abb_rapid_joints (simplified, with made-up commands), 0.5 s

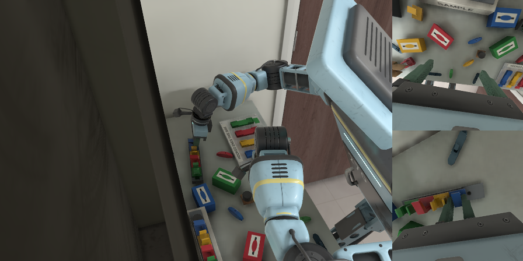R joints 54 62 -32 102 60 -86 31, 499 -434 44, 22 -2 -98, -9 -100 0, 20. L joints 113 2 -83 104 -89 97 -78, 359 -69 189, 0 0 -100, 0 -100 0, 110. Torso joints 428. Base. Camera 599 478 1012, -9 -71 -70, -98 18 -6
T_ROB_R: MoveAbsJ [54.5,61.6,-32.0,102.1,59.9,-85.6,30.7], v10, fine, tool0;
T_ROB_R: g_MoveTo 19.6;
T_ROB_L: MoveAbsJ [113.2,2.3,-82.9,103.9,-89.3,97.0,-78.4], v10, fine, tool0;
T_ROB_L: g_MoveTo 110.0;
Set_torso [427.9];
Set_base [0.0,0.0,0.0];

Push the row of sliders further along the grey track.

T_ROB_R: MoveAbsJ [55.2,60.3,-32.5,102.7,59.0,-86.6,31.9], v30, fine, tool0;
Set_base [0.1,0.0,0.0];
